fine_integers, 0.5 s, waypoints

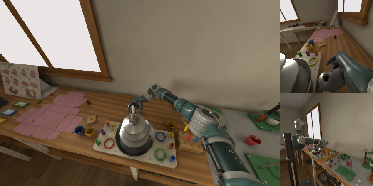R 507 153 82, -68 15 -72, 22 98 -1, 38, tips 15 10 124, 15 83 125, 6 44 74, -10 40 66, -22 39 60. Base. Camera 137 19 607, 73 18 -66, 23 -97 0
50717,15293,8228,-2647,-23577,-962,3847,1509,1002,12434,1498,8327,12528,634,4372,7390,-1009,4028,6619,-2170,3890,5967,0,0,0

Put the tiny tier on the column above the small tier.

50698,15321,6490,-2639,-23581,-984,3861,1506,1013,12436,1503,8382,12529,636,4379,7375,-1017,4055,6561,-2146,3884,5974,2,-1,-1
